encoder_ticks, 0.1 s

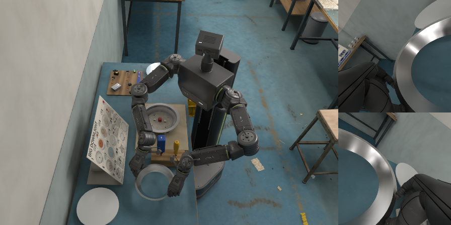R joints 83 2 -93 63 54 -61 58, 638 79 86, 0 0 -100, 98 22 0, 20, tips 9 16 104, 12 62 105, 5 36 61, -9 34 54, -18 33 49. L joints 101 53 -118 100 55 -55 76, 592 281 86, 0 0 -100, -97 -23 0, 20, tips 12 -17 104, 13 -61 105, 5 -37 63, -8 -34 56, -18 -33 50. Torso joints 687. Base. Camera 1137 692 1410, -51 -44 -74, -69 72 5
2997,2073,988,2761,2666,1352,2709,20,9,16,104,12,62,105,5,36,61,-9,34,54,-18,33,49,3198,2653,708,3183,2672,1422,2911,20,12,-17,104,13,-61,105,5,-37,63,-8,-34,56,-18,-33,50,687,0,0,2048

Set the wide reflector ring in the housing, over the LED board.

3045,2074,1019,2801,2690,1281,2728,19,13,17,104,13,61,105,5,36,61,-9,34,54,-18,33,49,3259,2679,733,3201,2747,1388,2826,18,16,-18,104,14,-60,105,5,-37,63,-8,-34,55,-18,-33,50,687,0,0,2048
